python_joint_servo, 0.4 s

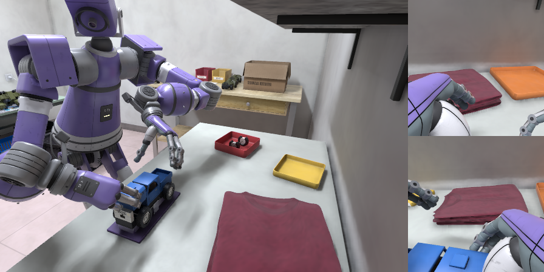R joints 31 25 18 112 70 -92 8, 439 -218 109, -15 63 -76, 97 24 0, 46, tips 15 17 124, 24 77 126, 6 78 125, -10 44 56. L joints 90 21 -87 128 13 -87 127, 437 -111 163, 23 -61 -76, -97 -23 -10, 96, tips 16 13 123, 21 -105 124, 4 -106 125, -13 -107 122. Torso joints 452. Base. Camera 870 -490 475, -54 75 -39, 81 59 2
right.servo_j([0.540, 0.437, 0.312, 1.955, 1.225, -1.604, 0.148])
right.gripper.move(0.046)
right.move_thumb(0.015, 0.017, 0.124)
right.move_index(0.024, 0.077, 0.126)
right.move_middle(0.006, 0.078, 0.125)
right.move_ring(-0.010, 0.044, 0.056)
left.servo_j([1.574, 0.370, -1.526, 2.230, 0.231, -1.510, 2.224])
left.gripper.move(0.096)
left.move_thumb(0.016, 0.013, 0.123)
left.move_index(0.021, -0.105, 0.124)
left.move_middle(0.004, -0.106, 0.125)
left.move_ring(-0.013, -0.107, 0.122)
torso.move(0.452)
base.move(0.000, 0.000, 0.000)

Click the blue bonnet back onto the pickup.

right.servo_j([0.521, 0.437, 0.301, 1.958, 1.200, -1.586, 0.127])
right.gripper.move(0.031)
right.move_thumb(0.019, 0.055, 0.112)
right.move_index(0.022, 0.057, 0.121)
right.move_middle(0.005, 0.057, 0.119)
left.move_index(0.021, -0.106, 0.124)
left.move_middle(0.004, -0.107, 0.125)
